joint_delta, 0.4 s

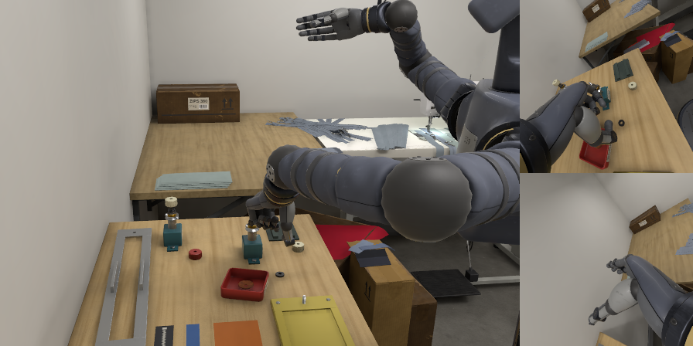R joints 120 72 -68 137 -126 97 -28, 462 -292 462, 91 37 -17, 37 -93 -4, 96, tips 15 -12 123, 21 106 124, 4 106 125, -13 107 122, -28 104 102. L joints 107 57 -112 117 104 -39 -3, 463 128 83, -8 -11 -99, -53 85 -5, 18, tips 17 -23 106, 17 -67 107, 6 -43 74, -10 -40 66, -21 -39 59. Torso joints 627. Base. Camera 345 1055 545, 16 -93 -33, -98 -17 1

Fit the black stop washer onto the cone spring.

R503496501496502502497500 L488478431523352572555497t500497500i500499501m500500500r500500500l500500500 T497 B500500500
